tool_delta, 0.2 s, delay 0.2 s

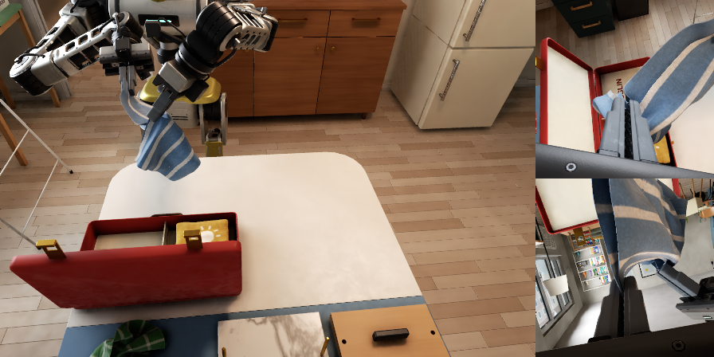R -293 405 706, 22 27 -94, 98 -4 21, 2. L -203 387 587, -62 78 -9, 22 29 93, 3. Base. Camera 841, 2 68 73, 100 -3 0

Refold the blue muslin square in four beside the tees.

R497502501504504496498 L496499502501500498501 B500500500
